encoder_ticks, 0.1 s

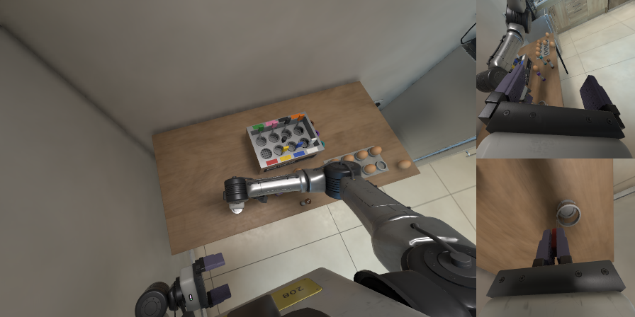R joints 31 25 -80 104 35 -86 6, 318 -54 115, 0 0 -100, -94 33 0, 8. L joints -45 3 -2 139 81 -92 60, 111 64 311, -8 -98 -18, -82 16 -54, 94. Torso joints 559. Base. Camera 211 -20 901, 32 -12 -94, -36 -93 0
2399,2331,1133,3231,2441,1071,2115,8,1538,2082,2029,3629,2968,1003,2734,94,559,0,0,2048

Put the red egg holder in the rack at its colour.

2404,2336,1137,3248,2447,1058,2118,0,1538,2082,2028,3628,2967,1003,2734,94,559,0,0,2048
